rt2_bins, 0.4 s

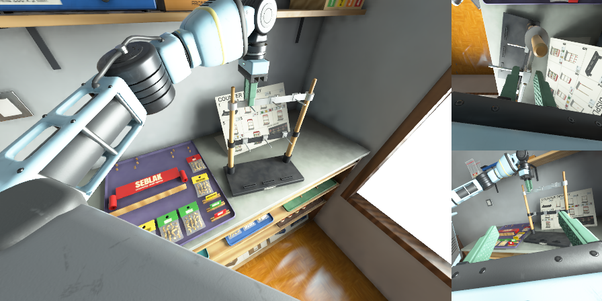R 362 -366 293, 40 90 18, 91 -40 -1, 101. L 601 135 358, 0 -1 -100, 82 58 -1, 25. Base. Head 21 42. Camera 111 30 585, 69 26 -67, 35 -94 0

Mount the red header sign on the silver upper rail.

0 128 128 128 128 128 128 21 127 128 139 128 128 128 196 128 128 128 128 128
